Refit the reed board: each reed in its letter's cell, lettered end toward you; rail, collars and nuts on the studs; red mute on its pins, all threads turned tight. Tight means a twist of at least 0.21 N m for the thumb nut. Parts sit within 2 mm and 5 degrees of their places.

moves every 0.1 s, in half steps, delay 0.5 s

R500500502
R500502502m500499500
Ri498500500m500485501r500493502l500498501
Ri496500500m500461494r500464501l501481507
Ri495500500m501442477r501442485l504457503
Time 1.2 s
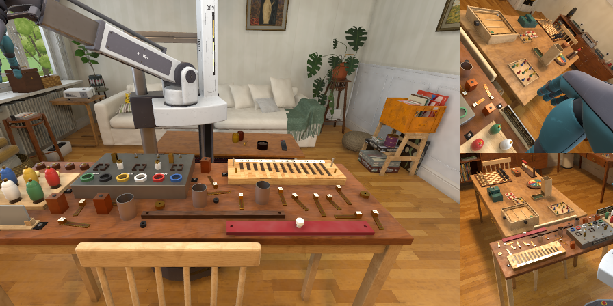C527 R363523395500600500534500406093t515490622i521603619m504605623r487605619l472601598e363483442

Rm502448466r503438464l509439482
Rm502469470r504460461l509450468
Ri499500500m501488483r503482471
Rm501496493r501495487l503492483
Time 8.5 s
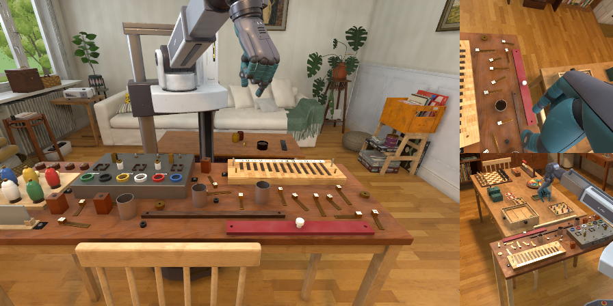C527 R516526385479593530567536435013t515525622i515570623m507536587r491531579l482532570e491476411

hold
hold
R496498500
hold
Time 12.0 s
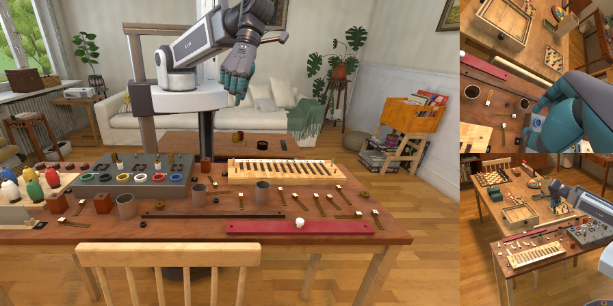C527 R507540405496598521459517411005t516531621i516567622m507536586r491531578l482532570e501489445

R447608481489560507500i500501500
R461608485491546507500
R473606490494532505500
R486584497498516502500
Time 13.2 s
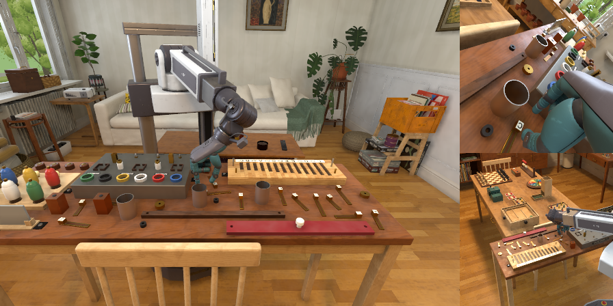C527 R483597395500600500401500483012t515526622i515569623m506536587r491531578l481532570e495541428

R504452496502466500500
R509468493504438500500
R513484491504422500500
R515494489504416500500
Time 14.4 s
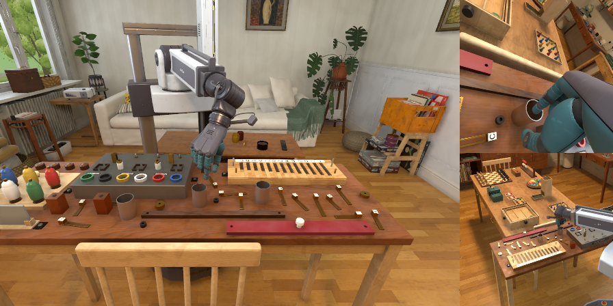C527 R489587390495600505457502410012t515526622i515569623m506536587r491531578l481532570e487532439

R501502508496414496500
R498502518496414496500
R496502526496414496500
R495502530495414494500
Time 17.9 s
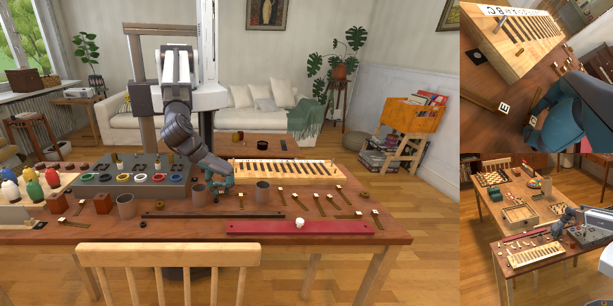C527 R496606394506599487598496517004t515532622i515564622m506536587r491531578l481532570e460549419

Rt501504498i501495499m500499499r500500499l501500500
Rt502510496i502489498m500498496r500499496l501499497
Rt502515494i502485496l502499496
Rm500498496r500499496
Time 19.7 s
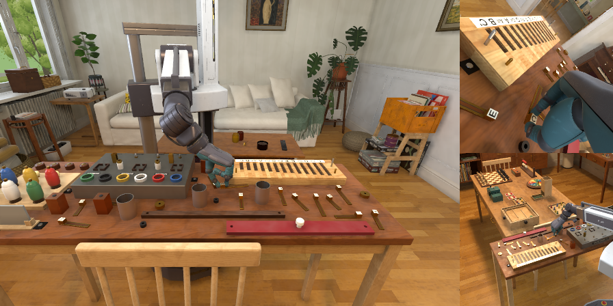C527 R497596393505599487599497516000t515537621i516562622m507532574r492528566l483531558e461540419

R619502538494558499500
R614502550492558499500
R609502561490558499500
R607500569488560499500
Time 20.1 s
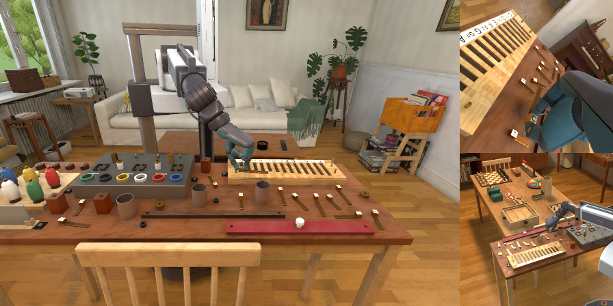C527 R513585398500599485599498488000t515538621i516562622m507532571r492528565l483531557e475531431

R604500571488560501500
R605500569488560501500
R605500563490560501500
R608500557492562503500
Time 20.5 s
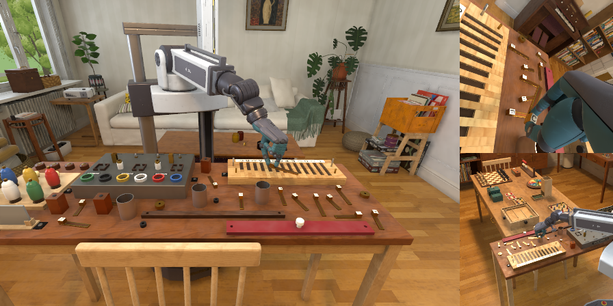C527 R538585406492598483586498448000t515538621i516562622m507532571r492528565l483531557e499532448

R606502553494560503500
R596514548496554504500
R581526539498546504500
R548538522498528502500
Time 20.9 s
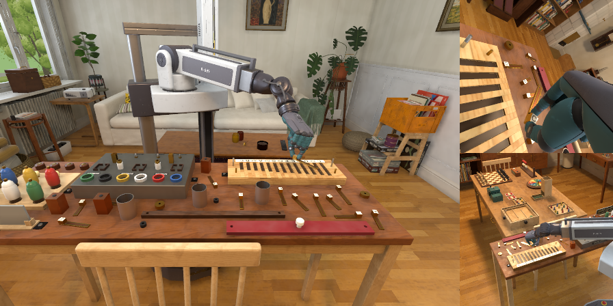C527 R560585420482597481555494417000t515538621i516562622m507532571r492528565l483531557e528533467

R515542507
R496528502
hold
R498500502
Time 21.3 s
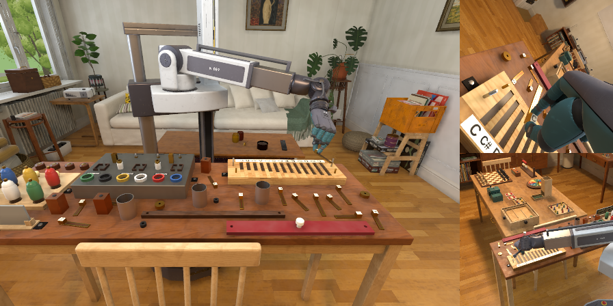C527 R582586432472595486515490402000t515538621i516562622m507532571r492528565l483531557e563536478

hold
R498496502
R496474500500498500500
R486454497502494500500
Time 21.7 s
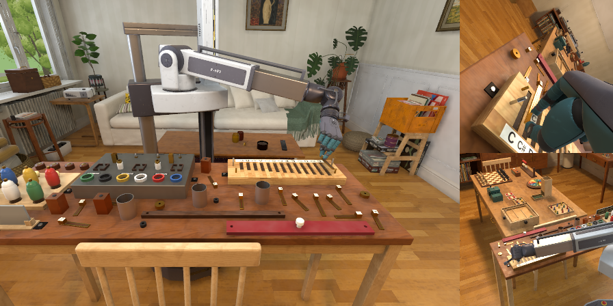C527 R588594435470595488503488401000t515538621i516562622m507532571r492528565l483531557e574543479

R450464480502474498500
R409484458504452494500
R386496448504442494500
R382498446504438494500
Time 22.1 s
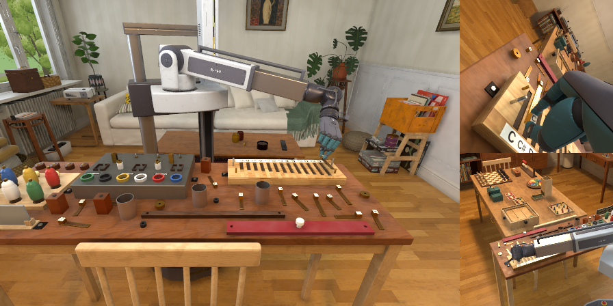C527 R588593435470595488503489401000t515538621i516562622m507532571r492528565l483531557e574543479

R384500442506436495500
R385500436508436495500
R387500432510438497500
R389500430510440499500t503513495m500501499r500501498
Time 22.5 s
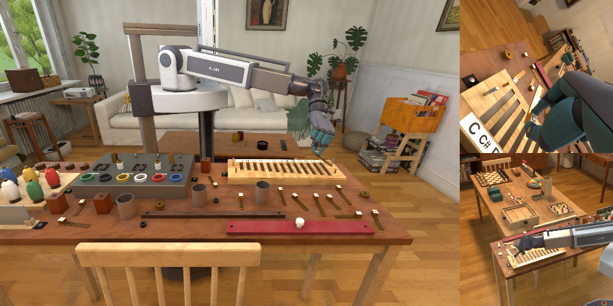C527 R576587429475596484527491404000t515538621i516562622m507532571r492528565l483531557e558536476

R387500434508438499500
R384498444506438499500
R381498458504438498500
R376500469504438498500
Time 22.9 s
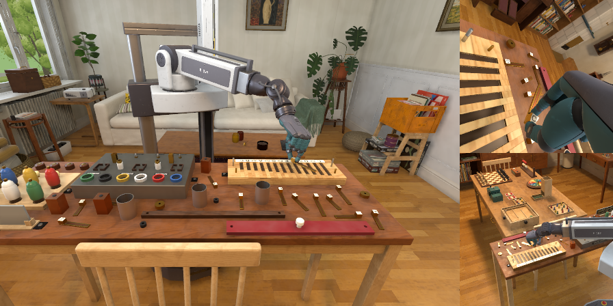C527 R552587415487597481567495426000t515538621i516562622m507532571r492528565l483531557e520534463

R376500471504440498500
R382506472506442499500
R401532480506452501500
R427558488504464500500
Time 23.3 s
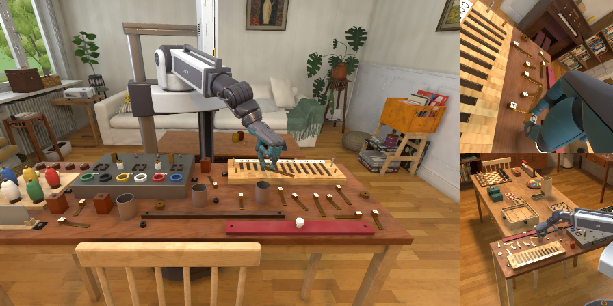C527 R529587401495598483593498463000t516538621i516562622m507533570r492529564l483531557e492533444

R460566495502480502500
R488556499
R500534504
hold
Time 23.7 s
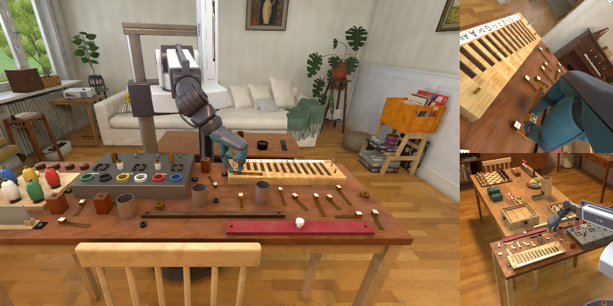C527 R503588395505599485600496505000t516538621i516562622m507533570r493529564l483531557e467533427

hold
hold
hold
hold
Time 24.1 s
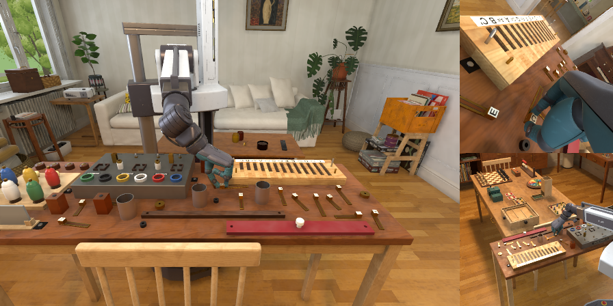C527 R496600393506599487599496517000t516538621i516562622m507533570r493529564l483531557e460543419

R502500502
hold
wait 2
R498512502
R498522502
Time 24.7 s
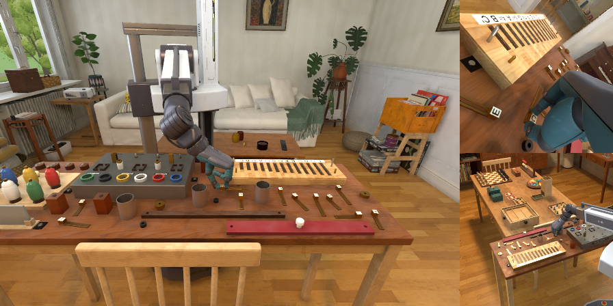C527 R496600393505599487599497517000t516538621i516562622m507533570r493529564l483531557e460544419

R498524500t500513495i502485496
R498522502t500510496i501489497
R498514502t500503499i500496499r500500499
Rt501500500i500501500r500500501
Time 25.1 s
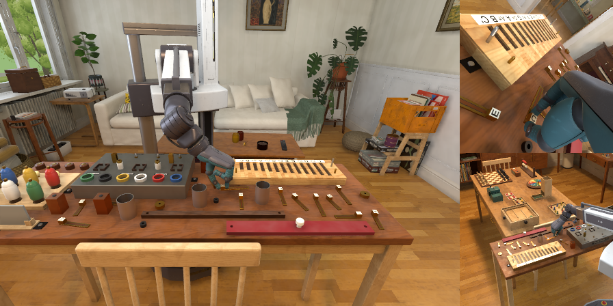C527 R497600394505599487599497517000t516538621i516562622m507533570r493529564l483531557e460544419

Rt501499500r499500500
Rt501499500i500501500r500500499
Rr500500499
Rt500497500i500503500
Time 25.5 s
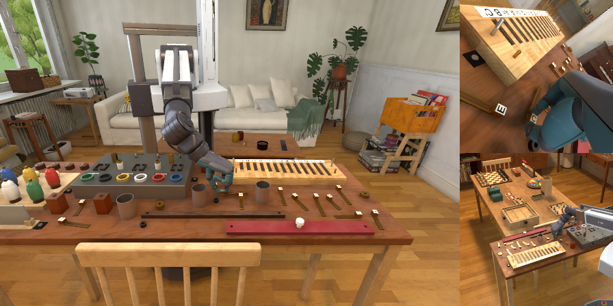C527 R496605393505599487599497517000t515538621i516562622m507533570r493529564l483531557e460548419

Rt500496500
Ri500503500m500500501r500500501
Rt500494500i500503500m500502505r499501505l500500502
Rt500494500i500503500m500501510r499501506l500500509
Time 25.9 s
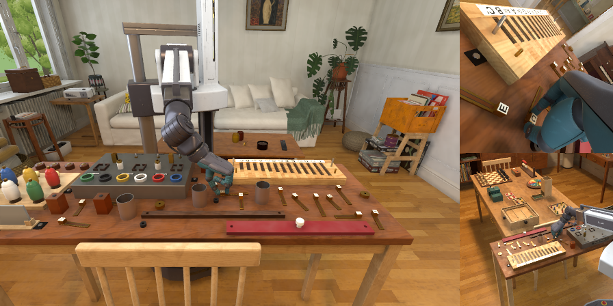C527 R496605393505599487599497517000t516536622i516564622m507533570r492529565l483531557e460548419

Rm499502512l500500507
Rm499501507r499502508l500500506
Ri499499500m500502505r499502507l500502506
Rm500501503r500501504
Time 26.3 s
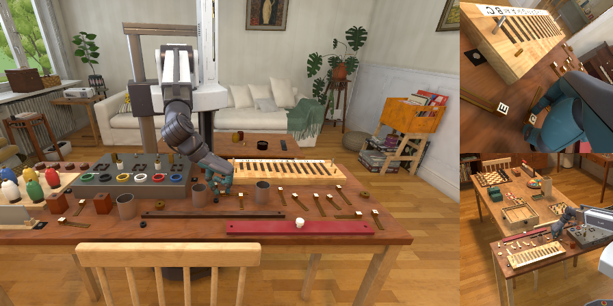C527 R496605393505599487599497517003t516532622i516567622m507533570r493529565l483531557e460548419

R498498502m500501504r500501502l500502505
R498482504r500500501
R498466506m500501502
R497460508
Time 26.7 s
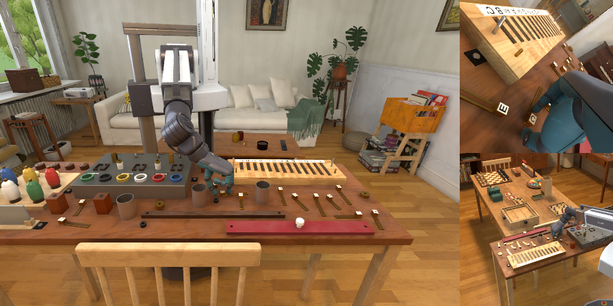C527 R496605393505599487599497517011t516527622i516570622m506535582r492530572l483530564e460548419

R495464508l500500501
R496480504m500500501
R498494502
hold
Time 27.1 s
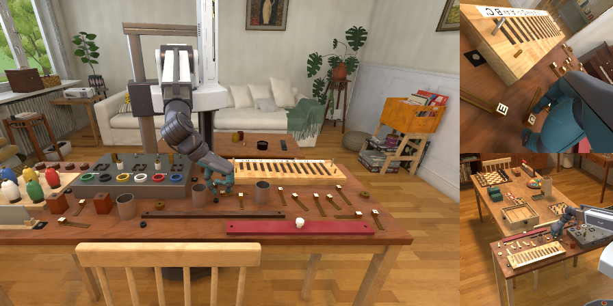C527 R496604394505599487599497517011t516526622i515569622m506536585r491532578l482532569e460547419

hold
R500490502
R502482502
R502498502500498500500
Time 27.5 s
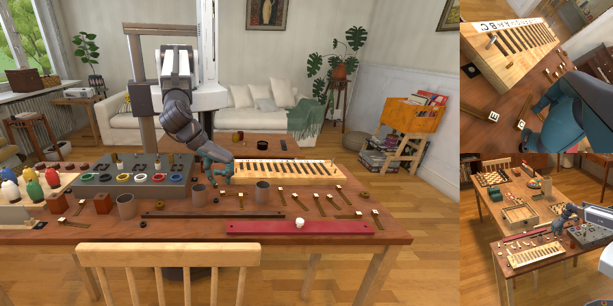C527 R496597395505599487599497517011t516526622i515569622m506536586r491532579l482532570e460541420

R500520502
R498520500
hold
hold
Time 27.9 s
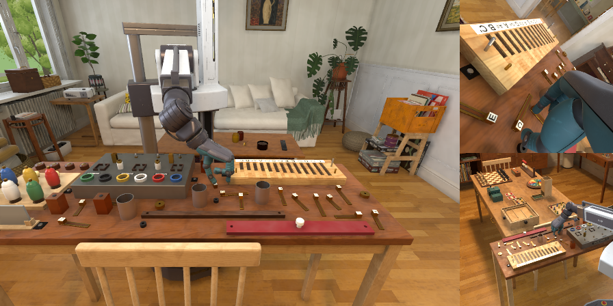C527 R496595395505599487599497517011t516526622i515569622m506536587r491532579l482532570e460540420

hold
R500518502500504498500
R502536500500508498500
R502540500
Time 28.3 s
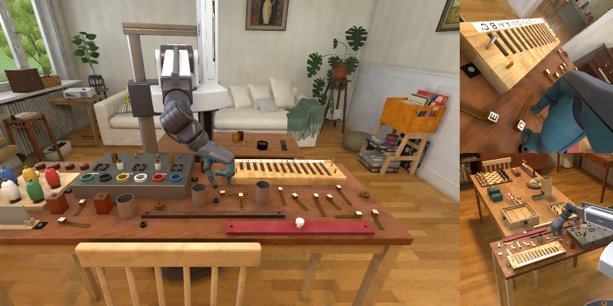C527 R496597395505599487598497518011t516526622i515569622m506536587r491532579l482532570e460541420

R500532498
R500520500
hold
hold
Rt499501500i500503500
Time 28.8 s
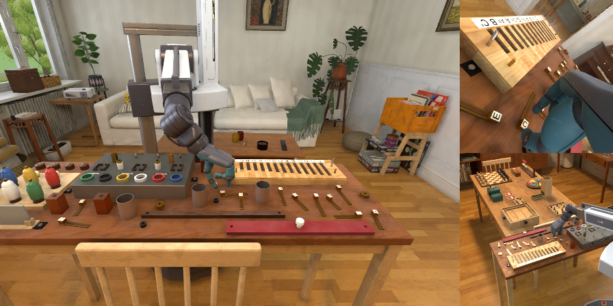C527 R497601394506599487599496515011t516526622i515569622m506536587r491532579l482532570e460545420

Rt499504500i500500501
hold
Rt500504500
Rt500504501i500496500
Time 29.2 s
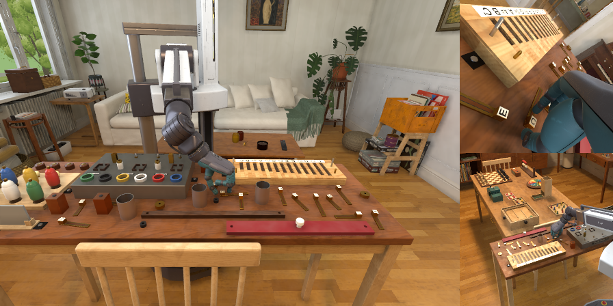C527 R497605394506599487599496514011t516526622i515569622m506536587r491532579l482532570e460548420

Rt500503500i501493499
Rt500504500
Rt500505500
Ri500501500
Rt500499500i499504501
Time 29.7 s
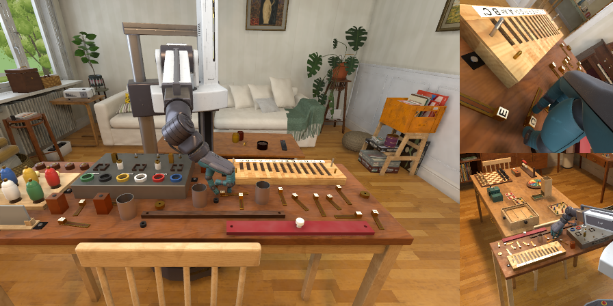C527 R497605394506599487599496514008t515530622i515569623m506536587r491532579l482532570e460548420

Rt501503498i500499500m500500499r500500498
Rt501510496i501491499m500498496r500499496l501499497
Rt502515494i502486497l501499496
Rm500498496r500499496l502499496
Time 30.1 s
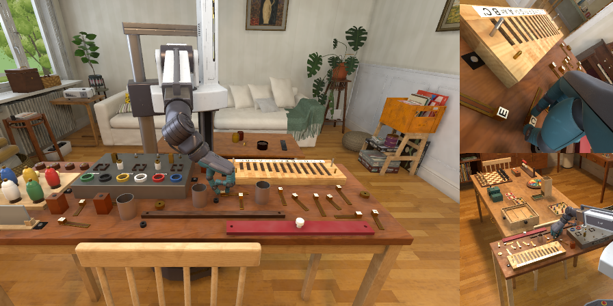C527 R497605394506599487599496514000t515534622i516563622m506536587r491532579l482532570e460548420

Rt501514495i502486496m500498496r500499496l502500496
Rm500498496r500499496l501500496
Rm500499496r500499496l501499496
R498498500m500499496r500499496l500499496
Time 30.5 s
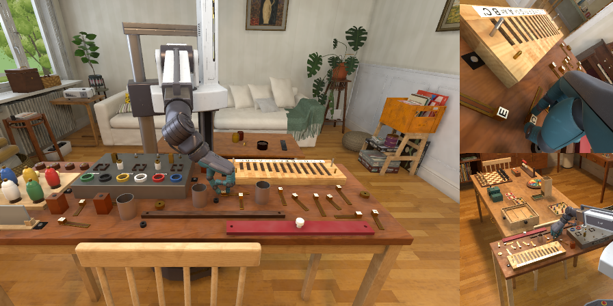C527 R497605394506599487599496514000t515537621i516564622m507536586r491531578l482532569e460548420

R498476500m500499496r500499496l500500496
R500450502t502514495i502486497m500499496r500499496
R506424501500504502500m500499496r500499496l500500498
R520408500500510502500m500499496r500500496l500500498
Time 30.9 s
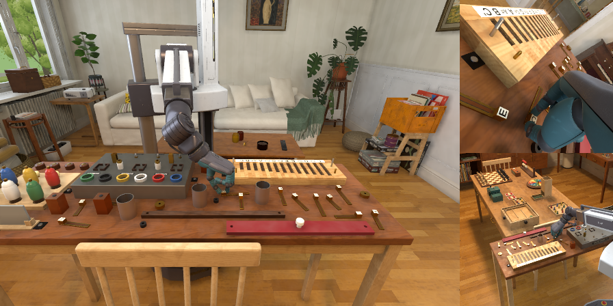C527 R497605394506599487599496514000t515538621i516563622m507533581r491530573l484531564e460548420

R555430511498526500500m500499496r500500496
R592464524496544500500
R614488530496552500500t502515494i502487497m500500497r500500497
R620496532496554500500
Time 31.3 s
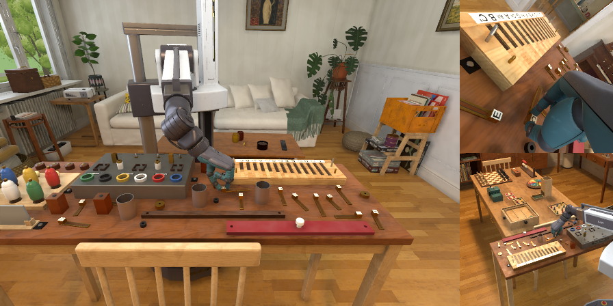C527 R497600394506599487599496514000t515538621i516563622m507533577r492529569l483531559e460544420

R620500534494556499500
R617502538492556501500
R614502550492558499500
R609502561490558499500
